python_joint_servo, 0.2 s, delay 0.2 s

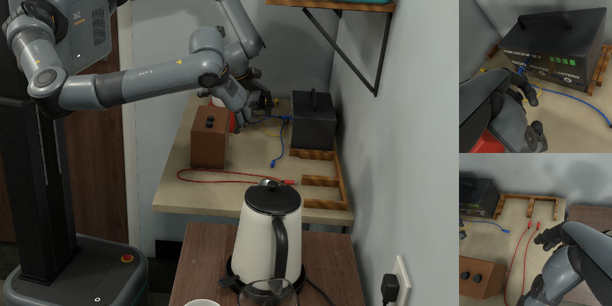R joints 50 57 -27 73 -89 89 -150, 591 -194 263, -46 50 -73, 87 10 -48, 96, tips 17 -13 122, 29 106 123, 6 107 124, -18 107 121. L joints 100 44 -114 82 -99 67 -49, 617 132 100, 11 -20 -97, -41 -90 13, 12, tips 17 -26 107, 26 -66 109, 6 -43 74, -13 -40 66. Torso joints 688. Base. Camera 929 -1372 798, -23 85 -48, 96 28 5
right.servo_j([0.880, 0.996, -0.471, 1.278, -1.550, 1.558, -2.619])
right.gripper.move(0.096)
right.move_thumb(0.017, -0.013, 0.122)
right.move_index(0.029, 0.106, 0.123)
right.move_middle(0.006, 0.107, 0.124)
right.move_ring(-0.018, 0.107, 0.121)
left.servo_j([1.750, 0.763, -1.982, 1.426, -1.730, 1.170, -0.849])
left.gripper.move(0.012)
left.move_thumb(0.017, -0.026, 0.107)
left.move_index(0.026, -0.066, 0.109)
left.move_middle(0.006, -0.043, 0.074)
left.move_ring(-0.013, -0.040, 0.066)
torso.move(0.688)
base.move(0.000, 0.000, 0.000)

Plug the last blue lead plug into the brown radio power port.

right.servo_j([0.879, 0.996, -0.470, 1.278, -1.549, 1.558, -2.619])
right.move_index(0.029, 0.106, 0.124)
right.move_ring(-0.018, 0.107, 0.122)
left.servo_j([1.650, 0.643, -1.928, 1.238, -1.796, 0.893, -1.300])
left.move_thumb(0.017, -0.027, 0.107)
left.move_index(0.026, -0.065, 0.109)
left.move_middle(0.006, -0.044, 0.074)
